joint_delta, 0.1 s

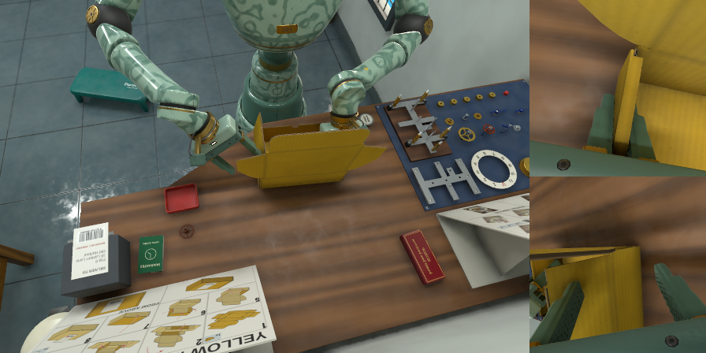R joints 44 41 -51 91 97 -70 46, 510 -158 112, 23 58 -79, 14 -82 -56, 74. L joints 35 21 -59 92 36 -89 83, 503 107 25, 53 1 -85, -1 -100 -2, 10. Torso joints 431. Base. Camera 867 -164 757, -43 7 -90, 12 99 2

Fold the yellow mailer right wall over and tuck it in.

R500459483484459514520490 L497503492493476519500498 B500500500
